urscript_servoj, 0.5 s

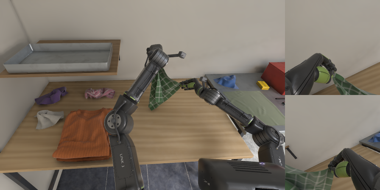R joints 88 33 -71 86 38 -48 116, 699 -72 222, 52 74 -43, 84 -52 13, 0, tips 14 43 125, 21 51 126, 4 51 126, -13 47 122, -28 49 110. L joints 115 15 -71 55 54 -66 46, 700 89 395, 55 -12 -82, -83 -6 -55, 0, tips 16 -51 119, 23 -55 125, 4 -57 126, -13 -51 122, -28 -53 109. Torso joints 237. Base. Camera -47 225 777, 76 -6 -65, -6 -100 1
servoj([1.5381, 0.5717, -1.2377, 1.4936, 0.6673, -0.8440, 2.0177]) # right
rq_move(255) # right
set_thumb([0.014, 0.043, 0.125]) # right
set_index([0.021, 0.051, 0.126]) # right
set_middle([0.004, 0.051, 0.126]) # right
set_ring([-0.013, 0.047, 0.122]) # right
set_little([-0.028, 0.049, 0.110]) # right
servoj([2.0088, 0.2606, -1.2477, 0.9522, 0.9357, -1.1536, 0.7954]) # left
rq_move(255) # left
set_thumb([0.016, -0.051, 0.119]) # left
set_index([0.023, -0.055, 0.125]) # left
set_middle([0.004, -0.057, 0.126]) # left
set_ring([-0.013, -0.051, 0.122]) # left
set_little([-0.028, -0.053, 0.109]) # left
set_torso([0.237])
set_base([0.000, 0.000, 0.0000])

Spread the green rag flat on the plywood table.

servoj([1.6609, 0.6191, -1.2655, 1.2724, 1.2883, -0.7050, 1.2799]) # right
set_thumb([0.019, 0.075, 0.108]) # right
set_index([0.019, 0.032, 0.118]) # right
set_middle([0.005, 0.042, 0.121]) # right
servoj([1.9010, 0.3665, -1.1510, 0.9976, 1.0745, -1.0648, 0.6913]) # left
set_thumb([0.018, -0.067, 0.111]) # left
set_index([0.020, -0.040, 0.118]) # left
set_middle([0.005, -0.048, 0.122]) # left
set_base([0.000, 0.000, 0.0001])
